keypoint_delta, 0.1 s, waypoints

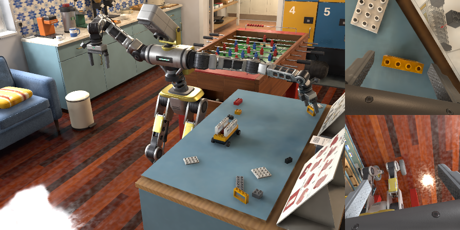R -454 601 1886, 0 100 0, -85 0 53, 110. L 742 870 1739, 38 92 8, 21 0 -98, 88. Base. Camera 1743, -2 45 89, 100 5 0

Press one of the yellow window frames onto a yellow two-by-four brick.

R500500500 L499520498499500500501499500 B500500500
